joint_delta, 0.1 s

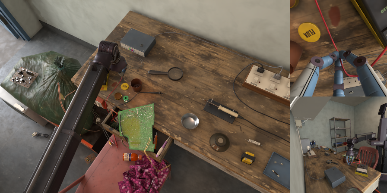R joints -60 271 270 0 -79 -30, 568 887 44, 10 16 -98, -1 99 16, 0, tips 0 -6 148, 6 3 149, -6 3 150. Torso joints 586. Camera 631 169 1059, 2 47 -88, 97 -22 -10

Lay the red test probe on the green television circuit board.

R500499499500501500500t500511495i487493492m515491491 T479
